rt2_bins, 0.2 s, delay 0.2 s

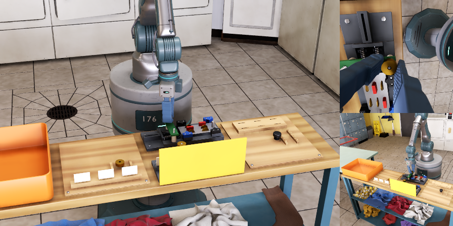R 400 34 867, -6 1 -100, -98 21 6, 25. Base. Camera 1927 -116 1725, -87 9 -48, 10 99 0

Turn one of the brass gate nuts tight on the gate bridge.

0 131 130 128 129 128 42 255 128 128 128
